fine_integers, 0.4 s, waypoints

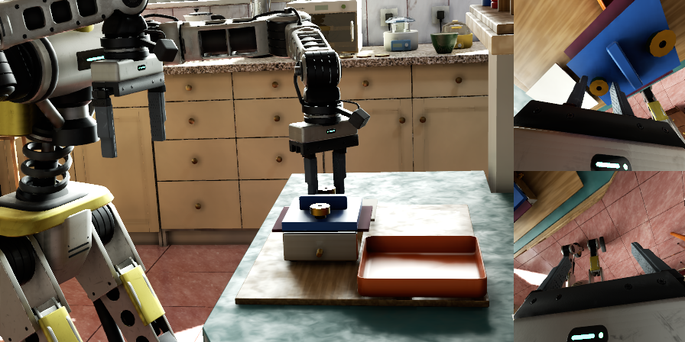R 339 -220 243, 0 0 -100, 0 -100 0, 110. L 496 100 99, 0 0 -100, -55 -83 0, 42. Base. Camera 1087 -1208 469, -47 85 -22, 88 47 -6
33862,-21982,24301,-31415,5,3,11000,49553,9999,9874,-30030,9079,-36,4197,0,0,0

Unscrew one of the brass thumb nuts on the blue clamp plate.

33860,-21985,24298,-31414,6,4,11000,49595,10017,9870,-30262,8246,-34,2051,8,3,1
